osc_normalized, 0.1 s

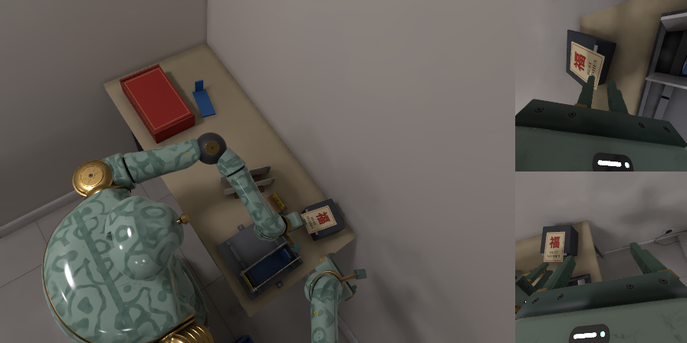R 550 -314 220, 65 -3 -76, -3 -100 1, 100. L 570 -116 101, 68 -15 -72, -70 15 -70, 24. Base. Camera 126 -219 1250, 34 27 -90, 83 -54 14

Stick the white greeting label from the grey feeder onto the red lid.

[0.000, 0.000, 0.000, 0.000, 0.000, 0.000, -0.82, 0.055, -0.012, -0.031, 0.000, 0.000, 0.000, 0.56, 0.000, 0.000, 0.000]
